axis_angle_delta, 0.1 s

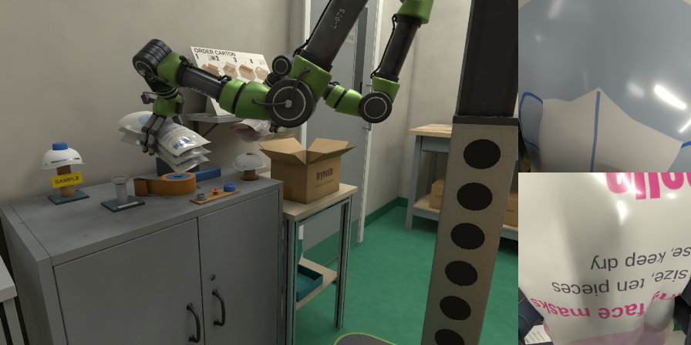R 554 -107 301, 2 17 -99, -98 20 1, 87, tips 0 -53 145, 12 52 146, -12 50 146. L 622 316 289, 24 4 -97, 14 -99 -1, 96, tips 0 57 145, 12 -55 146, -12 -56 146. Base. Camera -71 908 436, 52 -82 -25, -84 -54 -1

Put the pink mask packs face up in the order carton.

right position: 0.0 0.0 0.0; rotation: -0.26 -0.13 -0.96 0.1; gripper: 7.2; thumb: 0.0 0.3 0.0; index: 0.0 -0.3 0.0; middle: 0.0 -0.1 0.0
left position: 0.0 0.0 0.0; rotation: -0.95 0.30 -0.04 0.1; gripper: 8.1; thumb: 0.0 -0.4 0.0; index: 0.0 0.3 0.0; middle: 0.0 0.4 0.0
base: -2.1 -5.9 -1.3
